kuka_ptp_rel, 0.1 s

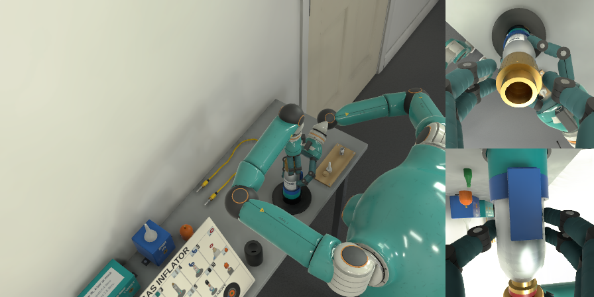R joints 46 60 -39 110 -62 46 25, 425 -61 115, 0 91 -41, -100 0 0, 41, tips 0 -29 145, 12 29 146, -12 29 146. L joints 108 29 -66 94 -87 97 43, 425 -56 213, 0 0 -100, 70 -72 0, 48, tips 0 33 146, 12 -32 147, -12 -32 147. Torso joints 439. Base. Camera -132 773 1637, 44 -42 -80, -78 -61 -11

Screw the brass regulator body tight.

R: GRIP(26.3)
L: PTP_REL {A1 0.15, A2 0.08, A3 -0.16, A4 0.01, A5 0.17, A6 -0.12, A7 11.46}
L: GRIP(47.9)
